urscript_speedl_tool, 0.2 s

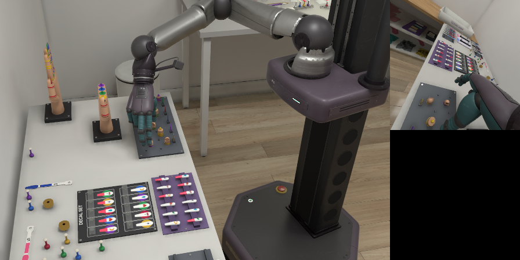R -122 804 1115, 7 100 -1, -11 0 -99, 96, tips 15 -12 123, 23 106 124, 6 106 125, -10 40 66, -22 39 60. Base. Camera 1629, 1 58 81, 100 -1 0

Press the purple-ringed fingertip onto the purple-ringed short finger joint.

speedl(in_tool([0.001, -0.003, 0.037, 0.02, -0.16, -0.25]), a=5)
rq_move(0)
set_thumb([0.000, 0.000, 0.000])
set_index([0.000, 0.000, 0.000])
set_middle([0.000, 0.000, 0.000])
set_ring([0.000, 0.000, 0.000])
set_little([0.000, 0.000, 0.000])
set_base([0.000, 0.000, 0.00])
